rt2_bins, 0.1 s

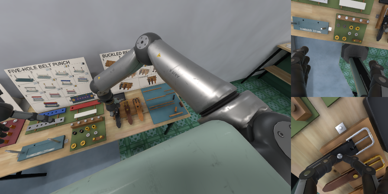R 513 49 58, 4 -4 -100, 83 -56 5, 11, tips 0 -15 145, 23 102 129, 0 13 147, -23 102 129. L 400 339 346, 0 0 -100, 0 -100 0, 126, tips 0 76 145, 23 -74 147, 0 -74 147, -23 -74 147. Base. Head -22 54. Camera 123 -25 703, 54 -22 -81, -37 -93 0

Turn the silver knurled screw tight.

0 129 129 128 130 129 128 236 128 129 128 128 128 128 128 126 128 128 128 128 128 128 128 128 128 128 0 128 128 128 128 128 128 128 128 128 128 128 128 128 128 128 128 128
